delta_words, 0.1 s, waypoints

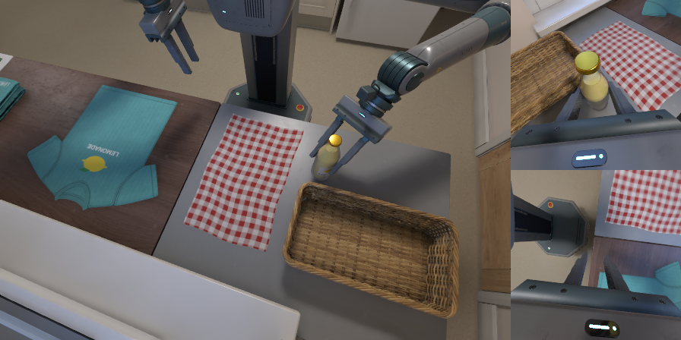R -230 505 560, 13 99 -4, -33 0 -94, 40. L 142 588 266, -54 71 -45, -65 0 76, 59. Base. Camera 1437, -7 92 39, 100 7 0

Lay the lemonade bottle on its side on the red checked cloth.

R right 0 tipaway 0 L left 1 up 44 away 2 tipaway 1 cw 3 tipright 5 close 10 B500500500
